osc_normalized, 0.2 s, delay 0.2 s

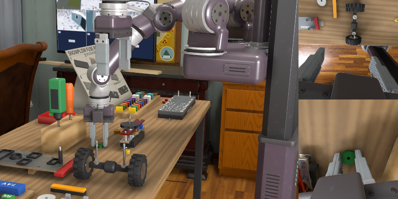R 395 210 17, 0 0 -100, 91 42 0, 29. L 198 459 310, 0 0 -100, 0 -100 0, 94. Base. Camera -306 1345 461, 41 -89 -22, -91 -42 2

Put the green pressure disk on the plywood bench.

[0.000, 0.000, 0.000, 0.000, 0.000, 0.000, 0.03, 0.002, 0.001, -0.001, 0.000, 0.000, 0.000, -1.00, 0.000, 0.000, 0.000]
